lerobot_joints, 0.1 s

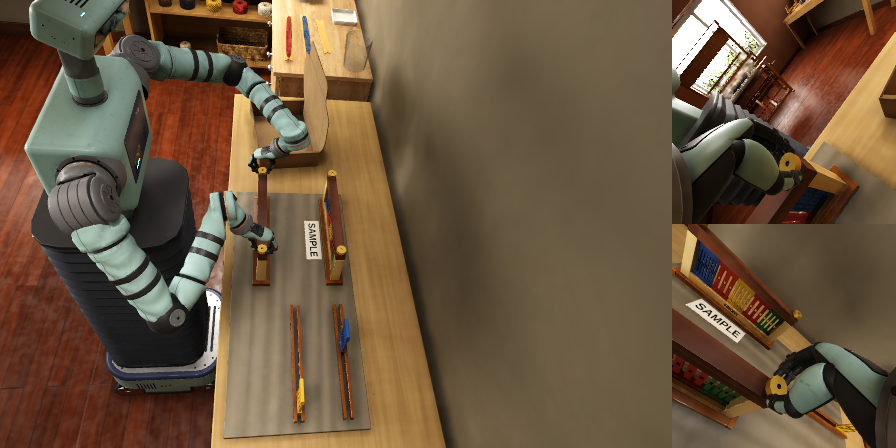R joints 22 27 -49 124 44 -126 113, 364 -103 984, 0 0 -100, 98 -18 0, 20, tips 12 23 104, 20 56 105, 5 55 105. L joints 56 44 -68 88 146 -134 -85, 364 207 983, 0 0 -100, 99 -17 0, 19, tips 13 -23 104, 20 -54 105, 5 -55 105. Torso joints 403. Base. Camera 353 -841 2058, 17 60 -78, 99 -9 14
{"right_j1.pos": 22.2, "right_j2.pos": 26.7, "right_j3.pos": -49.1, "right_j4.pos": 124.2, "right_j5.pos": 44.3, "right_j6.pos": -126.4, "right_j7.pos": 112.7, "right_grip.pos": 25, "right_thumb_x.pos": 12.2, "right_thumb_y.pos": 23.0, "right_thumb_z.pos": 104.5, "right_index_x.pos": 20.2, "right_index_y.pos": 55.5, "right_index_z.pos": 105.1, "right_middle_x.pos": 5.3, "right_middle_y.pos": 55.4, "right_middle_z.pos": 104.9, "left_j1.pos": 56.4, "left_j2.pos": 44.0, "left_j3.pos": -67.9, "left_j4.pos": 87.9, "left_j5.pos": 145.6, "left_j6.pos": -134.3, "left_j7.pos": -84.8, "left_grip.pos": 24, "left_thumb_x.pos": 12.8, "left_thumb_y.pos": -22.9, "left_thumb_z.pos": 104.1, "left_index_x.pos": 20.2, "left_index_y.pos": -54.1, "left_index_z.pos": 104.8, "left_middle_x.pos": 5.3, "left_middle_y.pos": -55.5, "left_middle_z.pos": 105.1, "t1.pos": 402.7, "forward.pos": 0.0, "left.pos": 0.0, "turn_left.pos": 0.0}

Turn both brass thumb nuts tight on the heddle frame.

{"right_j1.pos": 22.4, "right_j2.pos": 27.1, "right_j3.pos": -49.3, "right_j4.pos": 124.2, "right_j5.pos": 44.4, "right_j6.pos": -125.7, "right_j7.pos": 112.2, "right_grip.pos": 6, "right_thumb_x.pos": 12.2, "right_thumb_y.pos": 27.0, "right_thumb_z.pos": 103.5, "right_index_x.pos": 20.2, "right_index_y.pos": 53.5, "right_index_z.pos": 105.1, "right_middle_x.pos": 5.3, "right_middle_y.pos": 53.4, "right_middle_z.pos": 104.9, "left_j1.pos": 56.4, "left_j2.pos": 44.0, "left_j3.pos": -67.9, "left_j4.pos": 88.0, "left_j5.pos": 145.7, "left_j6.pos": -134.0, "left_j7.pos": -84.5, "left_grip.pos": 7, "left_thumb_x.pos": 12.8, "left_thumb_y.pos": -26.9, "left_thumb_z.pos": 103.1, "left_index_x.pos": 20.2, "left_index_y.pos": -53.1, "left_index_z.pos": 103.8, "left_middle_x.pos": 5.3, "left_middle_y.pos": -53.4, "left_middle_z.pos": 104.1, "t1.pos": 402.7, "forward.pos": 0.2, "left.pos": 0.1, "turn_left.pos": 0.0}
